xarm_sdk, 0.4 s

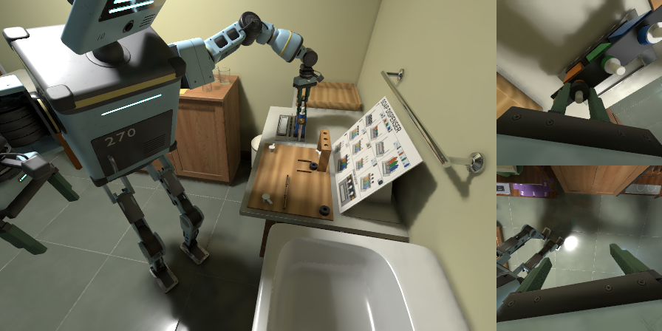R 363 -273 296, 10 12 -99, 75 -66 -1, 110. L 224 802 137, 1 0 -100, -35 -94 -1, 33. Base. Camera 823 -210 657, -54 54 -64, 72 70 -1
right.set_servo_cartesian([363.0, -273.5, 296.1, -179.7, -9.1, 48.8])
right.set_gripper_position(850)
left.set_servo_cartesian([223.6, 801.8, 137.4, -179.7, -0.4, -20.5])
left.set_gripper_position(257)
base.move(0.0, 0.0, 0.0)

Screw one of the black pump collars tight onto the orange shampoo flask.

right.set_servo_cartesian([363.2, -273.4, 296.0, -179.7, -9.1, 48.8])
left.set_servo_cartesian([223.2, 802.0, 137.1, -179.5, -0.3, -52.2])
left.set_gripper_position(235)
base.move(0.1, 0.0, 0.0)
